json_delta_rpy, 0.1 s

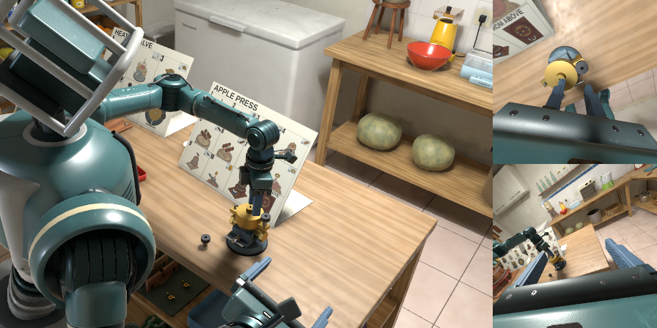R 328 -343 357, 81 56 -18, 50 -82 -28, 110. L 475 96 153, -1 1 -100, -23 -97 0, 36. Base. Camera 3 -795 949, 37 75 -55, 92 -39 8

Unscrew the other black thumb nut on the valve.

{"left": {"position": {"x": 8.3, "y": -4.2, "z": -4.1}, "rotation": {"roll": 0.0, "pitch": 0.0, "yaw": -7.8}}}
